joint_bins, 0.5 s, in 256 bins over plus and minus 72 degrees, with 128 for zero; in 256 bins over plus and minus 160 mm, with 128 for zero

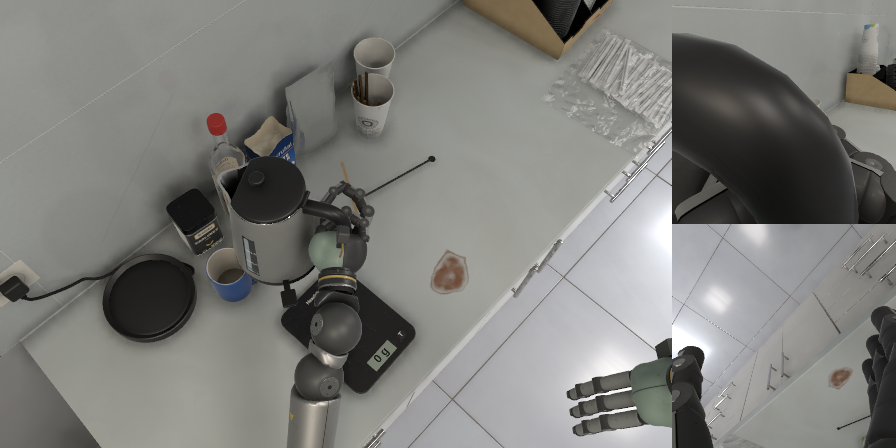R joints 156 6 -127 86 -73 67 68, 483 -54 329, 0 0 -100, 0 100 0, 126, tips 0 -75 145, 23 74 147, 0 74 147, -23 74 147. L joints 44 28 -11 89 -11 -33 116, 845 336 287, 100 -1 7, 0 -99 -17, 0, tips 0 14 139, 23 37 46, 0 6 145, -23 40 38. Torso joints 622. Camera 322 335 1160, 47 1 -89, 1 -100 0

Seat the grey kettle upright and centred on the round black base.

128 128 128 128 128 128 128 255 128 128 128 128 128 128 128 128 128 128 128 128 123 146 149 117 95 158 141 0 128 128 128 128 128 128 128 128 128 128 128 128 128
